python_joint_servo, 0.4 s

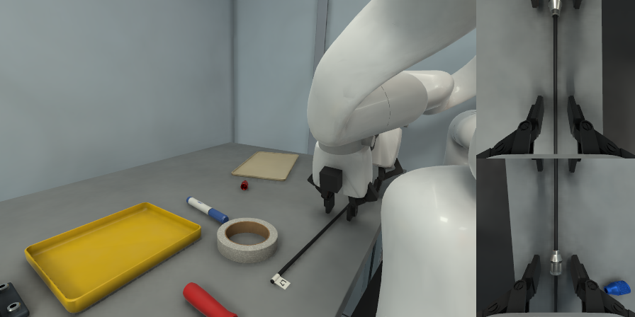R joints 12 -48 40 168 61 48 -86, 242 -81 881, 7 37 -92, 100 2 8, 46. L joints 55 -39 -7 172 15 29 -52, 240 80 879, 5 -36 -93, -100 -2 -5, 36. Camera 69 588 1115, 64 -72 -26, -75 -66 0
right.servo_j([0.217, -0.844, 0.706, 2.939, 1.060, 0.843, -1.508])
right.gripper.move(0.046)
left.servo_j([0.963, -0.672, -0.117, 2.998, 0.254, 0.515, -0.906])
left.gripper.move(0.036)

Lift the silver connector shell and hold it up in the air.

right.servo_j([0.218, -0.848, 0.708, 2.940, 1.062, 0.842, -1.501])
right.gripper.move(0.006)
left.servo_j([0.969, -0.661, -0.119, 3.001, 0.258, 0.500, -0.908])
left.gripper.move(0.000)
